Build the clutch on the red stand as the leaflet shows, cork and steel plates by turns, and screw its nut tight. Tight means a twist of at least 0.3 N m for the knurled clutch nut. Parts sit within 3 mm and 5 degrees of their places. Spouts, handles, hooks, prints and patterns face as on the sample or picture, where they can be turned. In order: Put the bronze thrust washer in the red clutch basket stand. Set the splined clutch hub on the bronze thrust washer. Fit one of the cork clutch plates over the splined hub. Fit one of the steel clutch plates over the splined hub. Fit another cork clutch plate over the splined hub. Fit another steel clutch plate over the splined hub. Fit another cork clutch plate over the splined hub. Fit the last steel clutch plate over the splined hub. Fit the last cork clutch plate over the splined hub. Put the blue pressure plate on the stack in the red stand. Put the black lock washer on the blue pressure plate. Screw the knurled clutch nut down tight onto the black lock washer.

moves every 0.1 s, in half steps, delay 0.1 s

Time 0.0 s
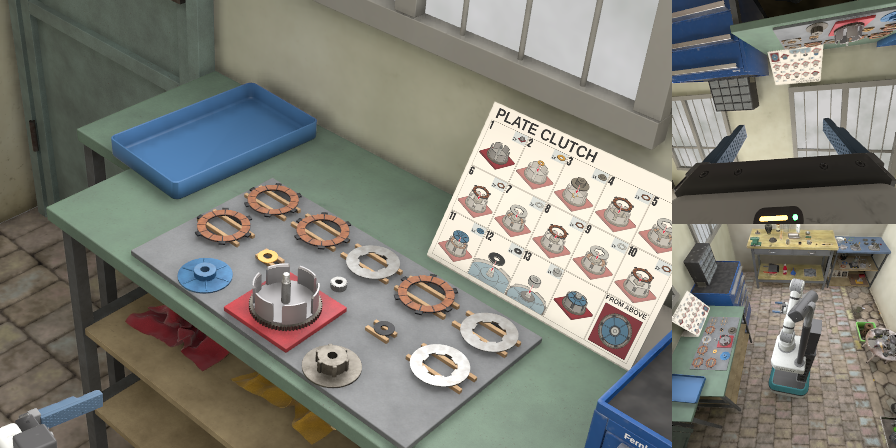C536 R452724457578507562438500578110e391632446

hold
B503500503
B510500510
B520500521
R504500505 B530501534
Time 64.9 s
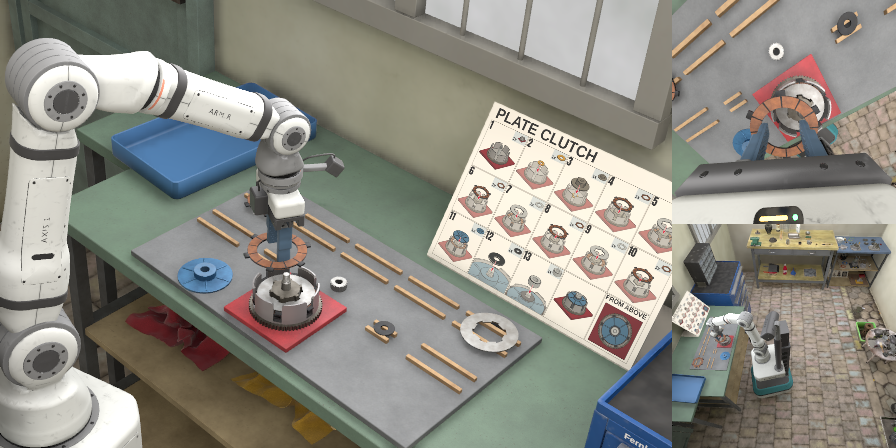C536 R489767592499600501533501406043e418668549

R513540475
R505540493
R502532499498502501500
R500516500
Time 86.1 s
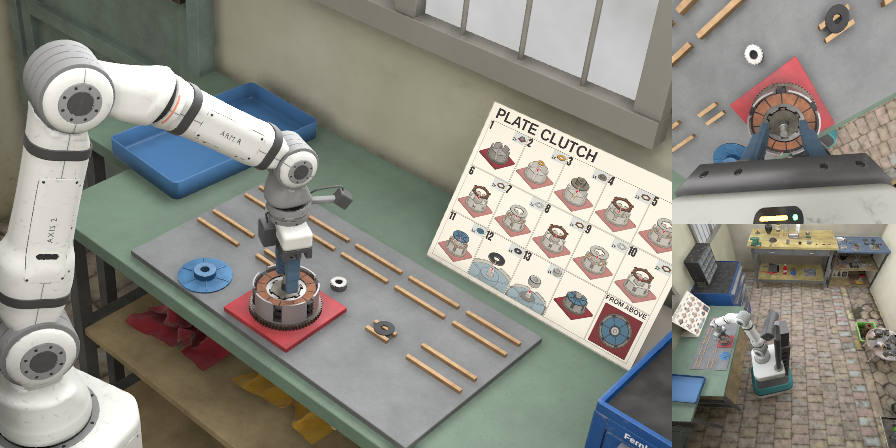C536 R491773589500600500533500405049e420669550

R463448522505486493500
R436474540506476489500
R418498549509470486500
R415508551509466486500
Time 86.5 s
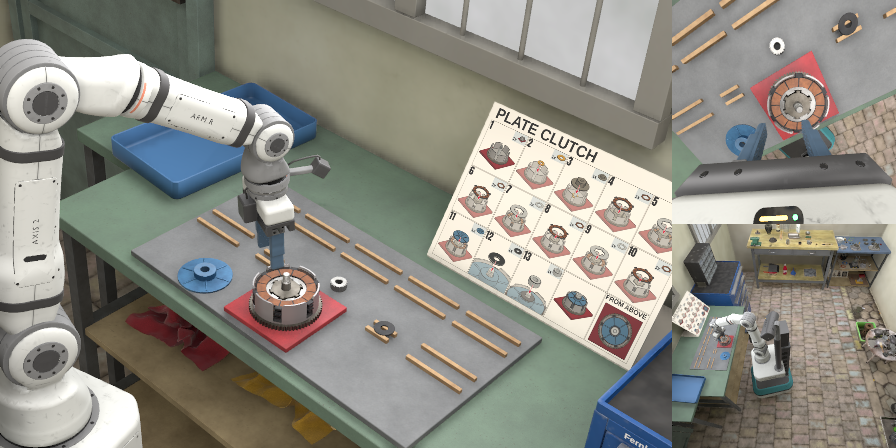C536 R480767596507600505546501411049e408667544

R413514553512466487500
R413518553512466487500
R423528546511468485500
R436540540509468486500
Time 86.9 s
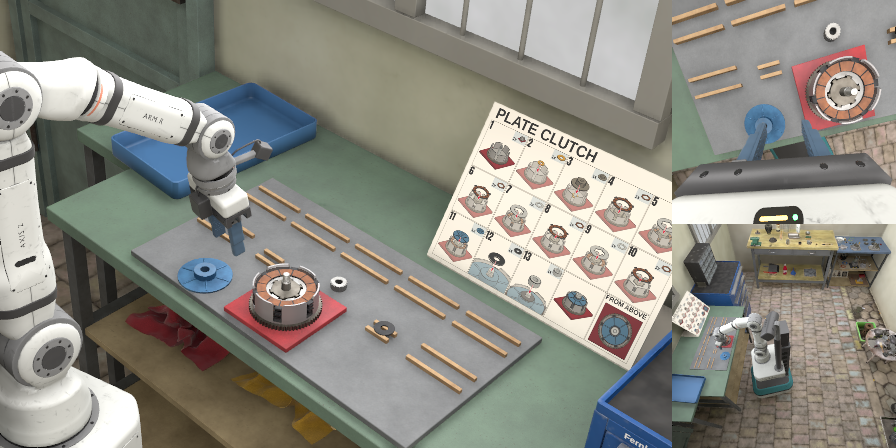C536 R462771606515598515566502424049e400666538

R454550530509470489500
R472554519508476491500
R488548511506482492500
R497538505505488496500
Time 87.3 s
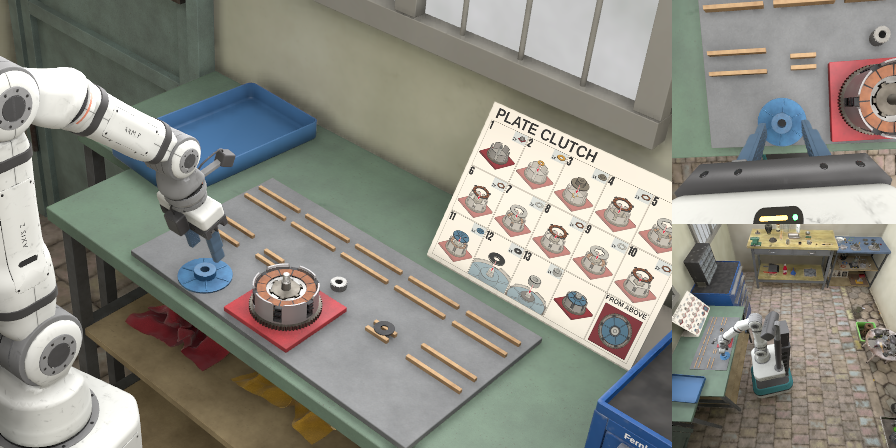C536 R456781610519596523578500437049e401666539

R498520501
hold
hold
hold
hold
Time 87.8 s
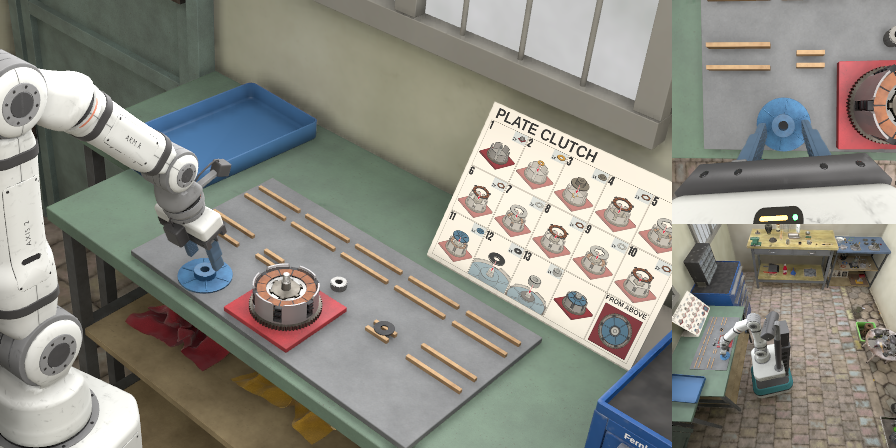C536 R456783610519595524579500439049e402666541

R500510503
R498520504
R498526504
R500522503
R500520500
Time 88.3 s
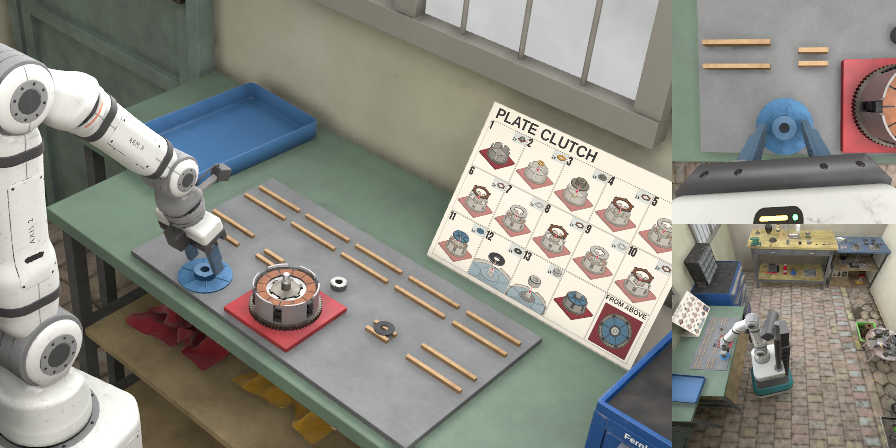C536 R455787611519595524579500439049e405667544

R500518500
hold
hold
hold
